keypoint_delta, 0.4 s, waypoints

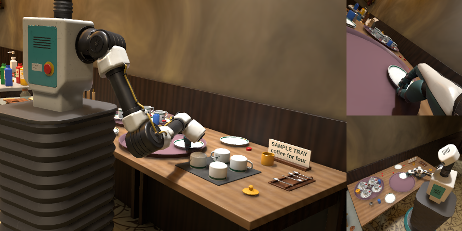R 90 494 1612, 1 86 50, 2 -50 86, 3, tips 21 35 125, 23 54 127, 8 51 123, -10 43 56, -22 42 51. Base. Camera 1320, 1 22 98, 100 -5 0

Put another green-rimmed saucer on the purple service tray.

R501437501499508485499490515t495495499i500509498m499512502r500498505l500498507 B500500500
